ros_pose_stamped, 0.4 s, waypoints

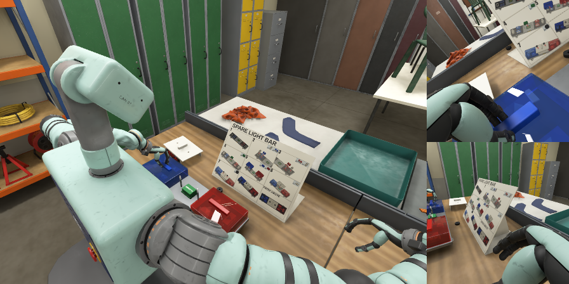R 440 -452 215, -45 54 -71, 77 64 0, 49, tips 12 8 105, 18 70 106, 3 70 105. L 328 332 105, 0 -26 -96, -100 0 0, 13, tips 13 -25 104, 18 -50 105, 4 -51 105. Base. Camera -92 -409 806, 59 57 -57, 69 -72 -1
right_pose: {position: {x: 0.4398, y: -0.4516, z: 0.2147}, orientation: {x: -0.390, y: -0.838, z: -0.160, w: 0.346}}
right_gripper: {position: 0.0488}
right_thumb: {thumb_x: 0.0124, thumb_y: 0.0085, thumb_z: 0.1046}
right_index: {index_x: 0.0178, index_y: 0.0699, index_z: 0.1055}
right_middle: {middle_x: 0.0031, middle_y: 0.0698, middle_z: 0.1051}
left_pose: {position: {x: 0.3282, y: 0.3316, z: 0.1053}, orientation: {x: 0.702, y: -0.700, z: 0.093, w: 0.094}}
left_gripper: {position: 0.0131}
left_thumb: {thumb_x: 0.0132, thumb_y: -0.0248, thumb_z: 0.1043}
left_index: {index_x: 0.0176, index_y: -0.0500, index_z: 0.1054}
left_middle: {middle_x: 0.0037, middle_y: -0.0509, middle_z: 0.1052}
base: {forward: 0.0000, left: 0.0000, turn_left: 0.000}

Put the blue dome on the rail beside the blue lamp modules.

right_pose: {position: {x: 0.4397, y: -0.4516, z: 0.2147}, orientation: {x: -0.390, y: -0.838, z: -0.160, w: 0.346}}
right_gripper: {position: 0.0491}
right_thumb: {thumb_x: 0.0125, thumb_y: 0.0085, thumb_z: 0.1047}
right_index: {index_x: 0.0178, index_y: 0.0700, index_z: 0.1055}
right_middle: {middle_x: 0.0032, middle_y: 0.0699, middle_z: 0.1050}
left_pose: {position: {x: 0.3281, y: 0.3309, z: 0.1061}, orientation: {x: 0.702, y: -0.699, z: 0.092, w: 0.100}}
left_gripper: {position: 0.0116}
left_thumb: {thumb_x: 0.0127, thumb_y: -0.0242, thumb_z: 0.1044}
base: {forward: 0.0000, left: -0.0002, turn_left: 0.000}
